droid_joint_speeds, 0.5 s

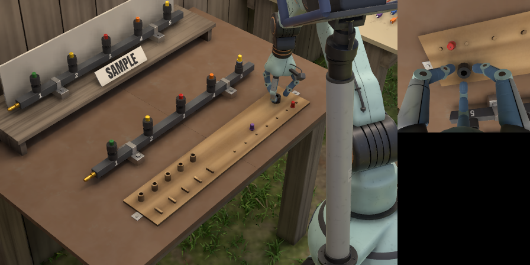R joints 33 33 99 8 40 -88, 410 -279 840, 0 0 -100, 65 76 0, 39, tips 0 -27 146, 24 14 147, -24 13 146. Torso joints 236. Base. Camera -495 1148 2109, 49 -57 -65, -75 -66 2

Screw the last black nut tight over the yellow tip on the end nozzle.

[0.00, 0.04, 0.00, 0.01, -0.04, -0.01, 0.74, 0.000, 0.004, 0.000, -0.004, -0.002, 0.000, 0.004, -0.002, 0.000, 0.000, 0.000, 0.000, 0.000]
